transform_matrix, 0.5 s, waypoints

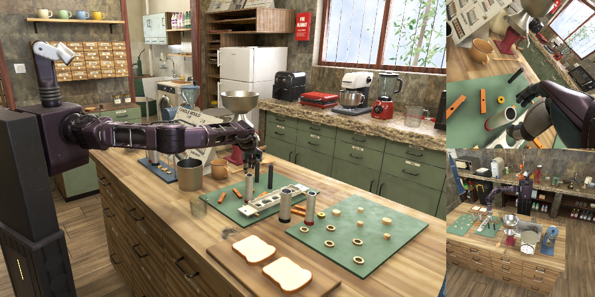R 471 -552 1063, 0 0 -100, 99 12 0, 41, tips 13 12 104, 20 65 105, 6 66 105, -9 33 56, -18 33 50. Base. Camera -520 -1079 1537, 79 52 -33, 54 -84 -1
matrix: -0.118 0.993 -0.001 0.471 0.993 0.118 0.004 -0.552 0.004 0.000 -1.000 1.063; gripper: 0.041; thumb: 0.013 0.012 0.104; index: 0.020 0.065 0.105; middle: 0.006 0.066 0.105; ring: -0.009 0.033 0.056; little: -0.018 0.033 0.050
base: 0.000 0.000 0.000

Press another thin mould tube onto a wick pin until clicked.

matrix: -0.113 0.994 -0.004 0.475 0.994 0.113 -0.001 -0.553 0.000 -0.004 -1.000 1.051; thumb: 0.012 0.012 0.104; little: -0.018 0.033 0.049
